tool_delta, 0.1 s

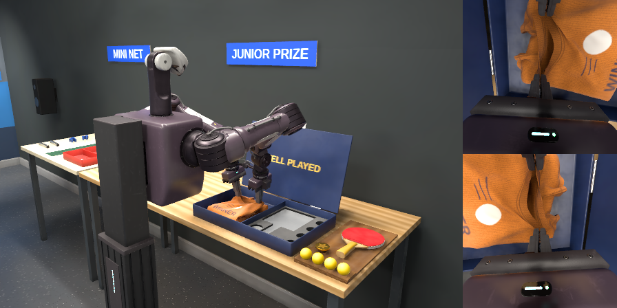R 116 639 1549, -2 98 21, 66 -14 74, 2. L 26 639 1633, 21 98 0, -68 14 -72, 2. Base. Camera 1500, 0 27 96, 100 1 0

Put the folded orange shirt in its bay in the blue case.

R501507491500500500499 L502492491500500500498 B500500500
